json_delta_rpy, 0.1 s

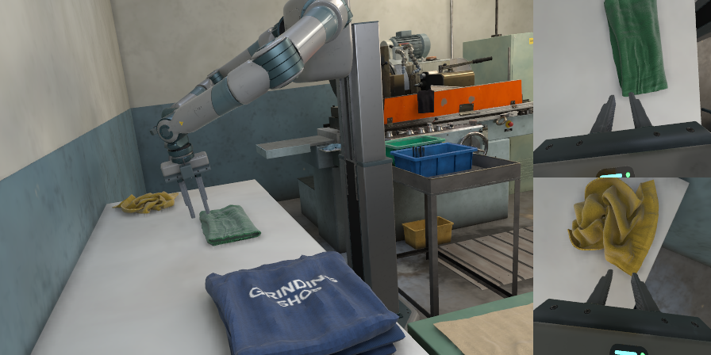R 633 -306 915, 13 5 -99, 23 -97 -2, 44. L 570 340 930, -14 -13 -98, -99 3 13, 32. Base. Camera 612 1535 1287, -20 -95 -23, -97 23 -11

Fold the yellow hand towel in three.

{"right": {"position": {"x": 2.8, "y": -2.1, "z": -6.1}, "rotation": {"roll": 0.0, "pitch": 0.2, "yaw": -3.5}}}
